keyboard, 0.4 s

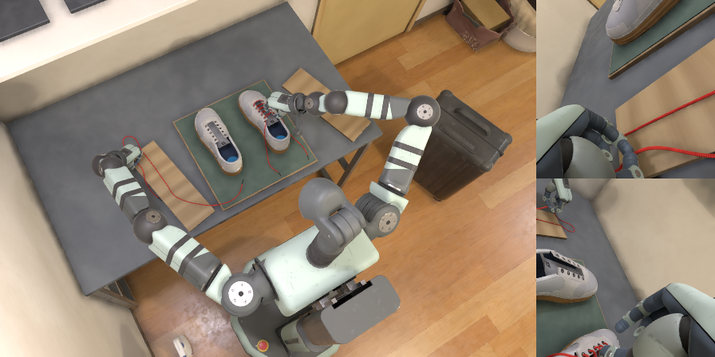R 94 1288 696, -15 99 8, -86 -17 49, 9, tips 13 24 105, 13 54 105, 5 37 63, -8 34 56. L -355 1464 585, -2 100 -1, -43 -2 -90, 0, tips 15 -36 91, 16 -45 92, 5 -38 53, -8 -36 47. Base. Camera 2260, 6 94 35, 100 -6 0

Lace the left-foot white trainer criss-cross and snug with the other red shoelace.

L> a18 r41 s36 q6
